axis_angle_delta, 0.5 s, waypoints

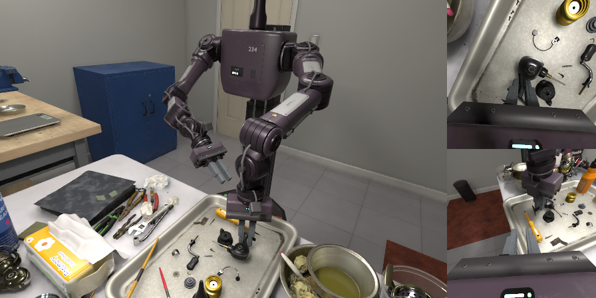R 537 190 104, 21 84 -50, 97 -25 0, 17. L 650 338 28, 11 7 -99, 51 -86 0, 12. Camera 1109 555 526, -75 -50 -43, -57 82 5

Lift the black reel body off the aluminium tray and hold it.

right position: 0.0 0.0 0.0
left position: -3.2 -3.5 4.8; rotation: 0.11 -0.99 -0.02 0.2; gripper: 0.0
